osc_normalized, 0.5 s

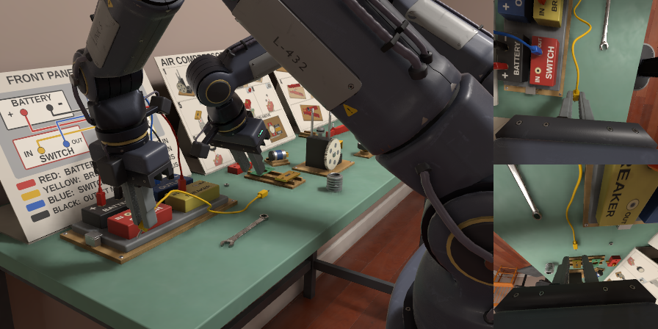R 542 -131 78, 2 -57 -82, 100 4 0, 24. L 528 168 80, 1 -20 -98, -100 -4 0, 11. Base. Camera 16 619 374, 56 -77 -30, -81 -58 0

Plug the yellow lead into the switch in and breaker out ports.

[0.005, -0.129, -0.180, -0.001, 0.000, 0.014, 0.57, 0.000, 0.000, 0.000, 0.000, 0.000, 0.000, 1.00, 0.000, 0.000, 0.000]
